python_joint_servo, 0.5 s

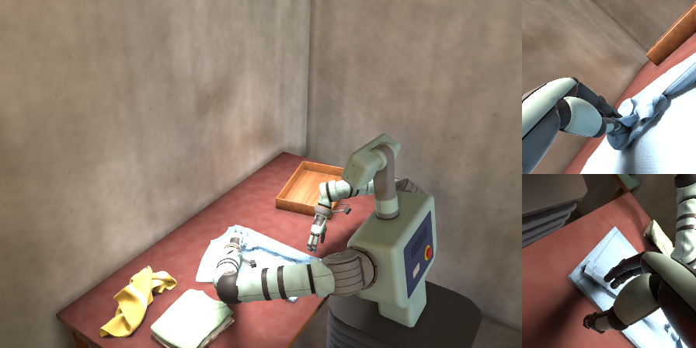R joints 49 59 -39 136 106 -83 9, 345 -98 62, 0 0 -100, 0 100 0, 50, tips 13 8 105, 18 71 105, 3 71 105. L joints 78 51 -86 87 66 13 8, 613 30 35, 34 -54 -77, -42 65 -64, 0, tips 13 -37 104, 19 -42 106, 4 -38 104. Torso joints 177. Base. Camera -288 1127 1151, 51 -70 -50, -82 -58 -2
right.servo_j([0.852, 1.025, -0.673, 2.374, 1.846, -1.444, 0.166])
right.gripper.move(0.050)
right.move_thumb(0.013, 0.008, 0.105)
right.move_index(0.018, 0.071, 0.105)
right.move_middle(0.003, 0.071, 0.105)
left.servo_j([1.363, 0.895, -1.506, 1.522, 1.146, 0.231, 0.132])
left.gripper.move(0.000)
left.move_thumb(0.013, -0.037, 0.104)
left.move_index(0.019, -0.042, 0.106)
left.move_middle(0.004, -0.038, 0.104)
torso.move(0.177)
base.move(0.000, 0.000, 0.000)

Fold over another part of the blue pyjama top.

right.move_middle(0.003, 0.070, 0.105)
left.servo_j([1.479, 0.891, -1.700, 1.444, 1.003, 0.385, 0.295])
left.move_thumb(0.017, -0.067, 0.088)
left.move_index(0.015, -0.021, 0.095)
left.move_middle(0.004, -0.029, 0.099)
